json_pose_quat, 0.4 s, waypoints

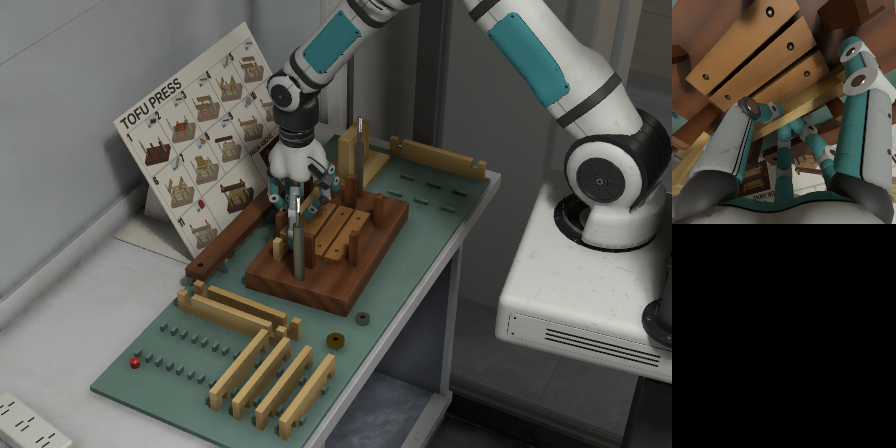R 586 -125 855, -2 0 -100, 100 -4 -2, 12, tips 0 -15 146, 89 -29 145, 8 11 146, -8 11 146, -89 -29 145. Base. Camera 10 1234 1960, 28 -74 -61, -94 -35 0
{"arm": {"position": [0.586, -0.125, 0.855], "rotation": [0.005, -0.722, -0.692, 0.008], "gripper": 0.012, "thumb": [0.000, -0.015, 0.146], "index": [0.089, -0.029, 0.145], "middle": [0.008, 0.011, 0.146], "ring": [-0.008, 0.011, 0.146], "little": [-0.089, -0.029, 0.145]}, "base": [0.000, 0.000, 0.000]}

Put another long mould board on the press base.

{"arm": {"position": [0.586, -0.125, 0.880], "gripper": 0.022, "thumb": [0.000, -0.019, 0.146], "index": [0.101, -0.032, 0.139], "middle": [0.011, 0.015, 0.146], "ring": [-0.012, 0.015, 0.146], "little": [-0.101, -0.032, 0.139]}}
